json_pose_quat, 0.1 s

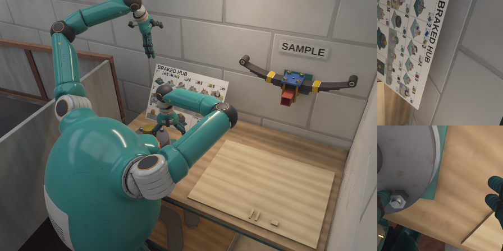R 333 85 119, 0 -1 -100, 78 -62 1, 114, tips 0 -68 144, 12 63 147, -12 63 147. L 517 356 439, 48 10 -87, 76 44 47, 126, tips 0 86 138, 12 -85 140, -12 -86 139. Base. Camera -316 -777 1010, 53 60 -61, 73 -68 -4
{"right": {"position": [0.333, 0.085, 0.119], "rotation": [0.004, 0.901, 0.434, 0.000], "gripper": 0.114, "thumb": [0.000, -0.068, 0.144], "index": [0.012, 0.063, 0.147], "middle": [-0.012, 0.063, 0.147]}, "left": {"position": [0.517, 0.356, 0.439], "rotation": [0.188, 0.500, 0.827, 0.173], "gripper": 0.126, "thumb": [0.000, 0.086, 0.138], "index": [0.012, -0.085, 0.140], "middle": [-0.012, -0.086, 0.139]}, "base": [0.000, 0.000, 0.000]}

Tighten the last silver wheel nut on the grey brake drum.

{"right": {"position": [0.326, 0.092, 0.119], "rotation": [0.005, 0.902, 0.432, 0.001], "gripper": 0.108, "thumb": [0.000, -0.062, 0.146], "middle": [-0.012, 0.062, 0.146]}, "left": {"position": [0.517, 0.355, 0.439], "thumb": [0.000, 0.087, 0.139], "index": [0.012, -0.084, 0.140], "middle": [-0.012, -0.086, 0.140]}}
